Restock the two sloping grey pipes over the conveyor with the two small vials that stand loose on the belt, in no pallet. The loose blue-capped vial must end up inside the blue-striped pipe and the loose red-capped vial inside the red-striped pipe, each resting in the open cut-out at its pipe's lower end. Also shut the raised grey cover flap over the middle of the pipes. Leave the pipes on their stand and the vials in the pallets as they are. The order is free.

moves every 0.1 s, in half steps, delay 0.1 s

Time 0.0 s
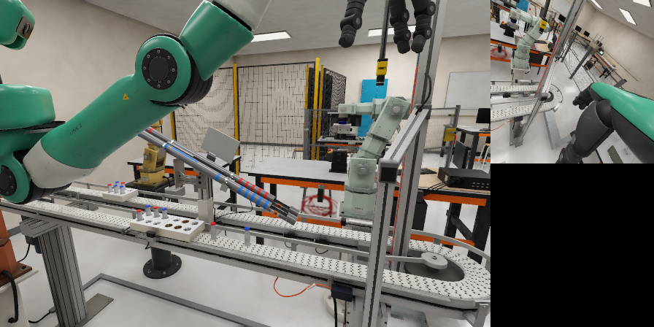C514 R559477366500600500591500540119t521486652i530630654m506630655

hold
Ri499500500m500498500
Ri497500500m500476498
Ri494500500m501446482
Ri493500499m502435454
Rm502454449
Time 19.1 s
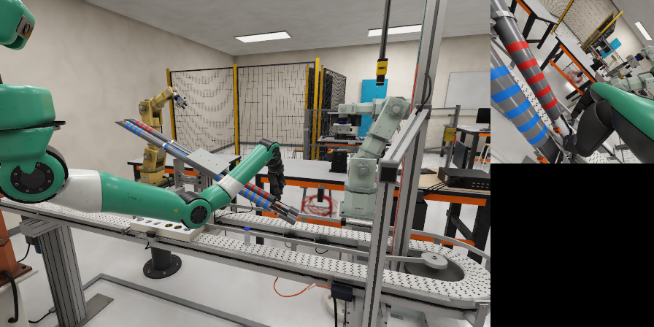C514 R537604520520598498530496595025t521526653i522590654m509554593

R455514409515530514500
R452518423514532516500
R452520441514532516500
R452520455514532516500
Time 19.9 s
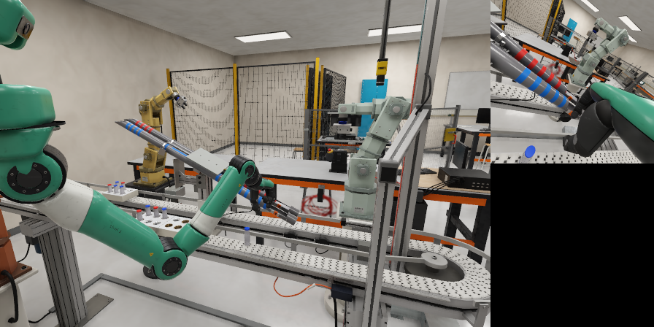C514 R517610494504599517571486569025t521526653i522590654m509554593

R456528497515530514500
R456530499515530514500
R458530500515532514500
R462530502515530512500
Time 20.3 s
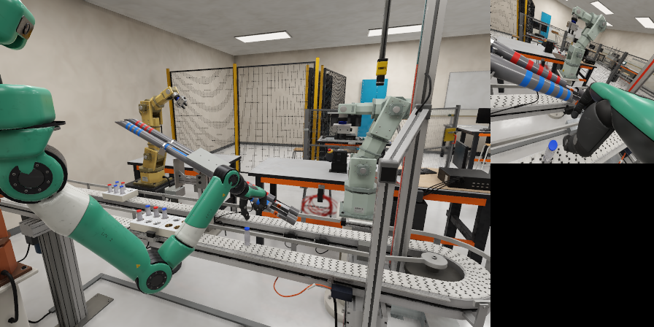C514 R507616494499596528587487548025t521526653i522590654m509554593

R468530503513526509500
R476530503511524509500
R487530505509520509500
R495528508507514507500
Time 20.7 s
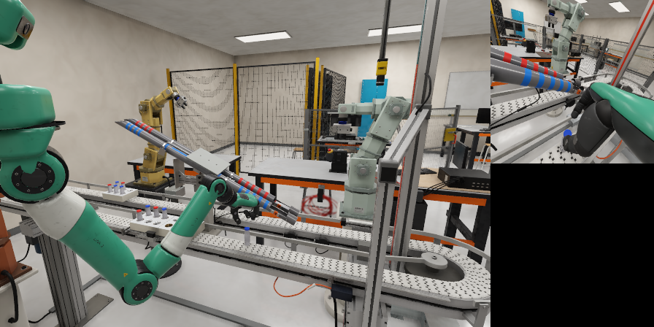C514 R499622495499592538596490527025t521526653i522590654m509554593

R497518506
R500506502502502500500
hold
hold
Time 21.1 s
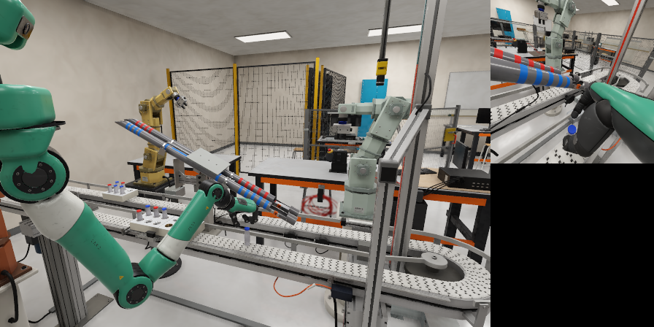C514 R499626496499591542598492520025t521526653i522590654m509554593

R506520499
R512540497t500503500i500498500
R510544497t501503500
R504542498t501507499i501495499m500500497
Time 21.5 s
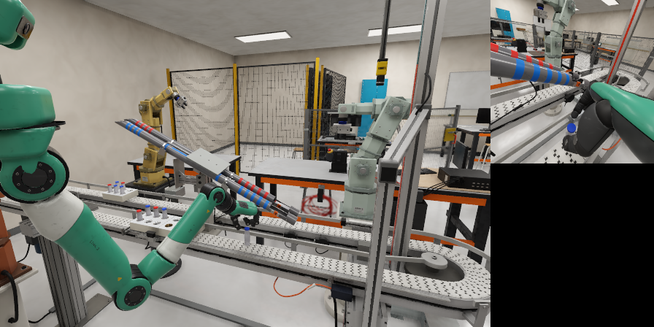C514 R500630496499591542598492520025t521527653i522589654m509554593

R500536500t500503500i500497500m500500501
R500528500t500500501i500499500m500500501
R500514500t500503500i500496500m500500499
Rt500499500i500501500m500500501
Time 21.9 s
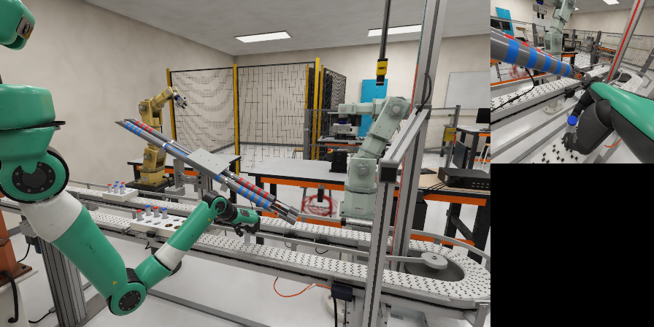C514 R501638496499591542598492520019t522531653i523586654m509554593

Rt500504499i500497500m500501500
Rt500501500i500500501m500500501
Rt500507501i501494501
Rt499502500i500496500
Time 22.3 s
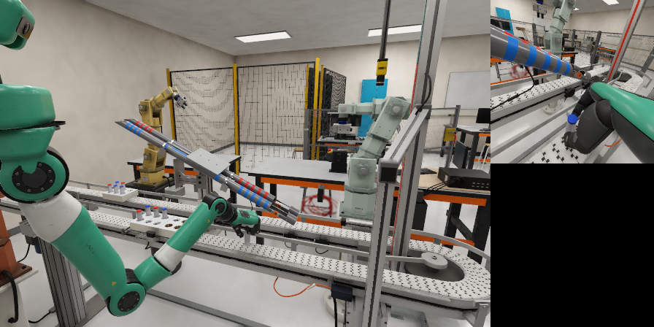C514 R501639496499591542598492520015t522534653i523584655m509554592

Rt500504499i501495499m500500499
Rt500502500i500497500m500500501
Rt500503500i500496500m500500501
Ri500496500
Rt500501500i500498500
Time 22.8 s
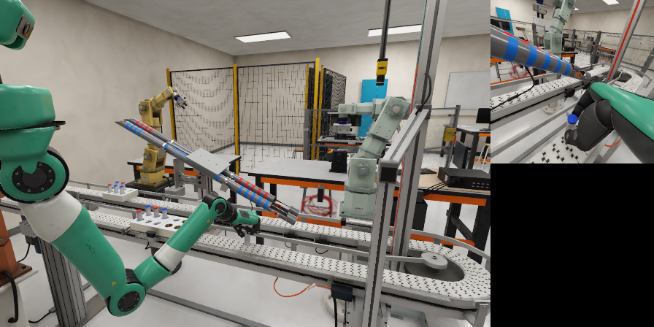C514 R501639496499591542598492520008t522538653i523578655m509554593

Rt500505499i501495499m500500498
Rt501509497i502491497m500499496
Rt501511497i502489497
Rt501512497i502489497m500500496
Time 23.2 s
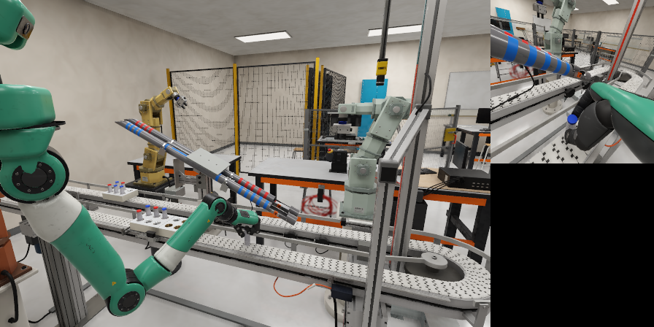C514 R501639496499591542598492520006t522539653i524576655m509554591

Ri501489497m500500496
Rt501511497m500500496
Rm500500496
R500496500
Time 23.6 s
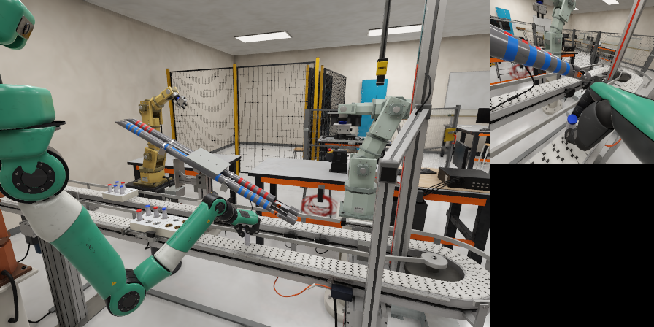C514 R501639496499591542598492520005t522540653i524576655m509554586

R500476500m500500496
R502452500498498500500
R510434499494490497500m500501497
R522426500491482493500
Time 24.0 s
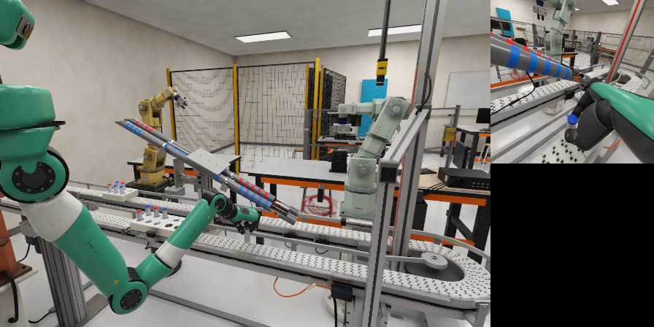C514 R501634496499591542597492521005t522540653i524576655m509554581

R530432501489474491500
R534442500487470491500m500501498
R536454500487468491500
R536460500485468490500
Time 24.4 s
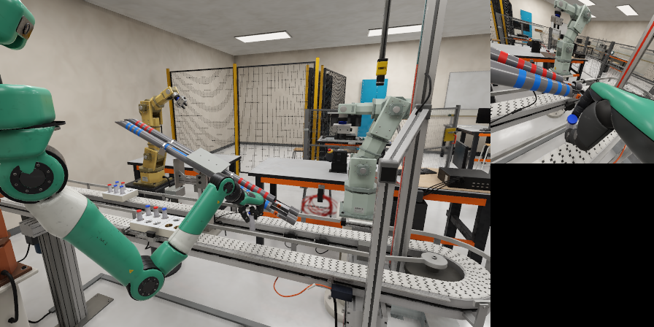C514 R507619495498594534591488539005t522540653i524576655m509555579

R534462502485468488500
R534462502487468489500
R536464502487470491500
R536466504487470491500
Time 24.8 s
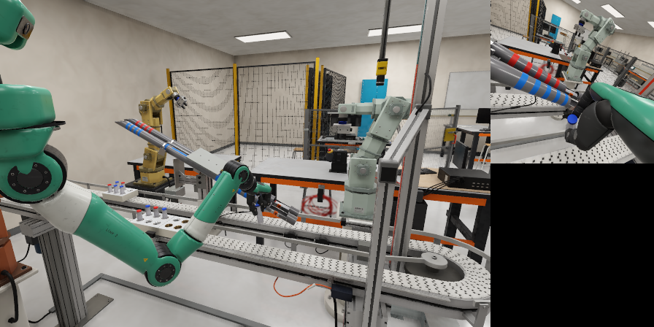C514 R514611495499597522578487561006t522540653i524576655m509556578

R535466510487468489500
R535468512485468488500
R535472516485470488500
R534476522487470489500
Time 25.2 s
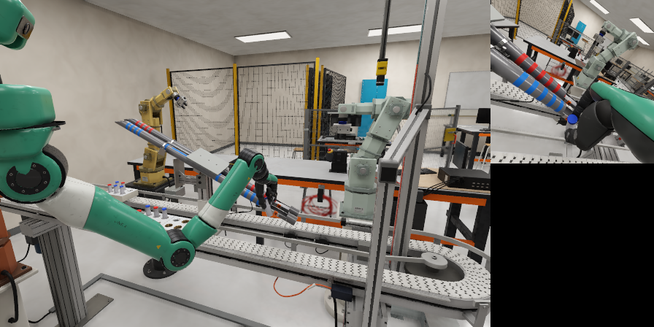C514 R522604496503599511560489580006t522540653i524576655m509556578

R533482530487470489500
R532486536487470491500
R528492543489474491500
R525498545491478491500
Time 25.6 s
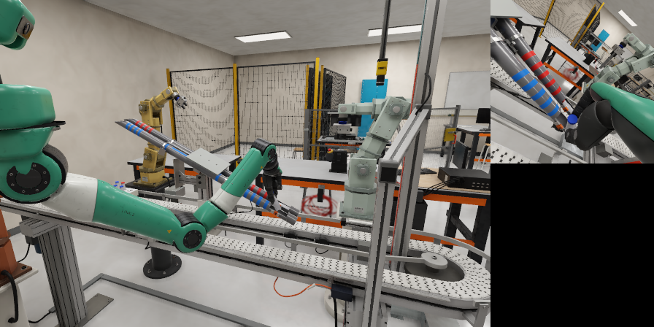C514 R530600502509600502539495592006t522540653i524576655m509556578

R519504544493482493500
R514506538497486494500
R508504523498492496500
hold
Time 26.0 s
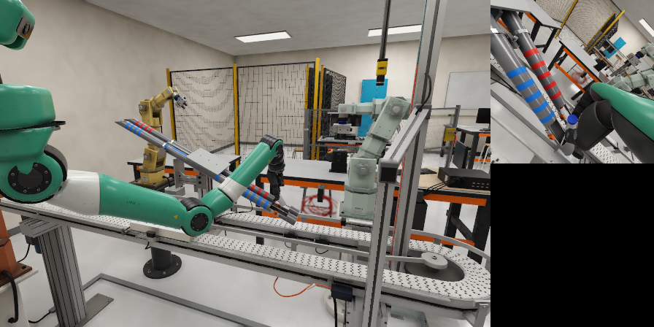C514 R535600511514599497524499597006t522540653i524576655m509556578

hold
hold
R500518502500500496500
R500538502
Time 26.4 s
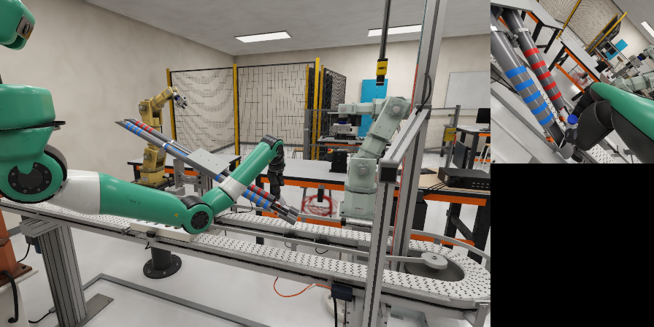C514 R535601512514599497523499597006t522540653i524576655m509556578

R498544502498500496500
R498540502499500494500
R498534502499500494500
R502530498499500494500
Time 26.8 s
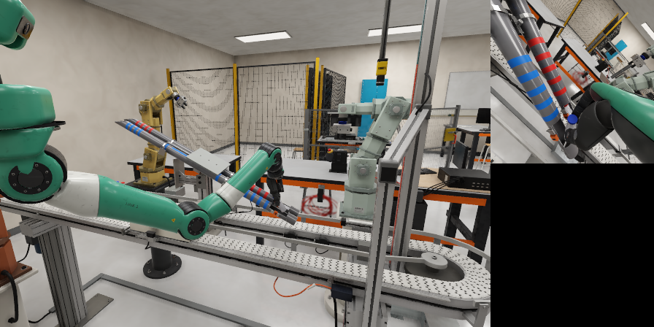C514 R535609513518598497523499597006t522540653i524576655m509556578

R502522498498500496500
R500520500498500496500
hold
hold
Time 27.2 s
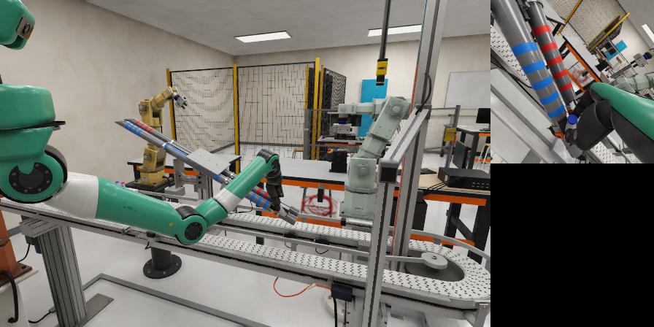C514 R535615513521598495523500597006t522540653i524576655m509556578

hold
hold
Rt501505499i501495499
Rt500499500i500499500
Ri500501500
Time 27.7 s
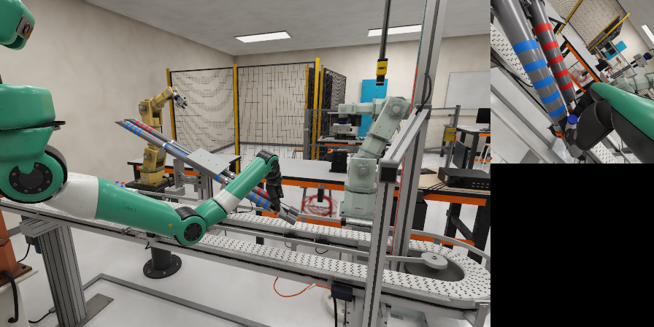C514 R536615513522597495523499597006t522539653i524576655m509556578

Rt500499500i500501500
Rt500499500i500502500
Rt500497500i499503500
Rt500495500i499506500m500499505
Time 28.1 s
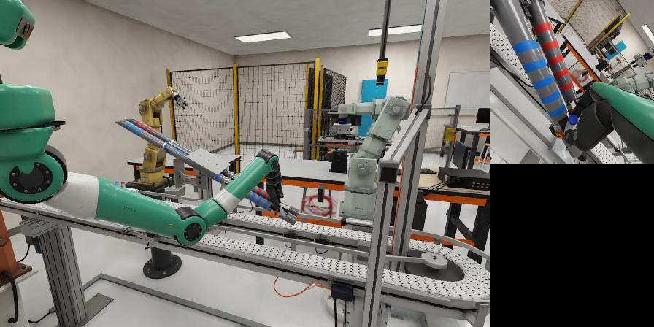C514 R536615513522597495523499597009t521537653i524578655m509556578

hold
Rm500499509
Rm500500505
hold
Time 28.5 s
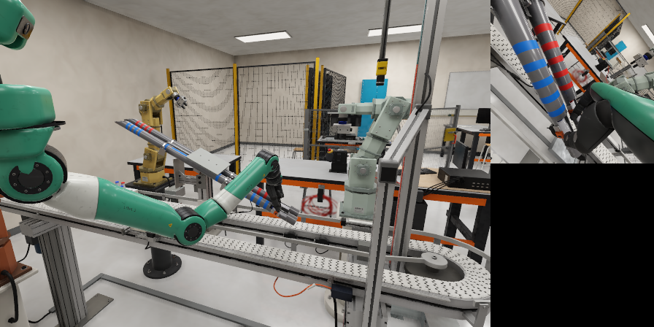C514 R536615513522597495523499597016t521533653i523584655m509554584

Rm500500503
hold
Rm500500503
Rm500500503
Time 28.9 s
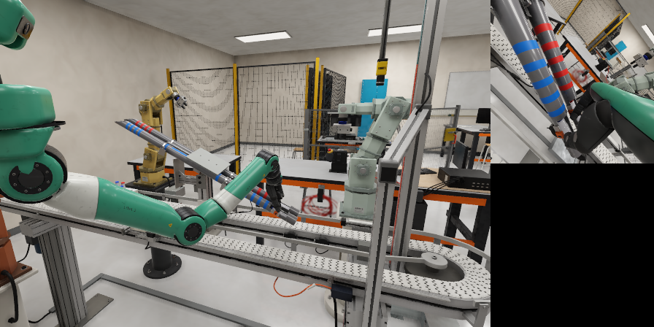C514 R536615513522597495523499597016t521533653i523584655m509554589

R500488500t500495500i499504499
R500468498t500493500i499506499m500500502
R497446494
R494432485
